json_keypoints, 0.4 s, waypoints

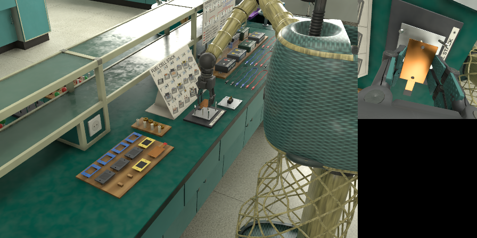R 492 -353 927, 0 0 -100, -96 28 0, 50. Base. Camera 233 1411 1934, 19 -82 -53, -97 -22 0
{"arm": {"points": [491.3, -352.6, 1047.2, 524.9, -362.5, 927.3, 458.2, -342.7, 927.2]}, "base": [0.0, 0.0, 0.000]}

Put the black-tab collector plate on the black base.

{"arm": {"points": [491.4, -352.6, 1029.2, 522.6, -362.2, 909.3, 460.5, -343.1, 909.2]}, "base": [0.2, 0.0, 0.001]}
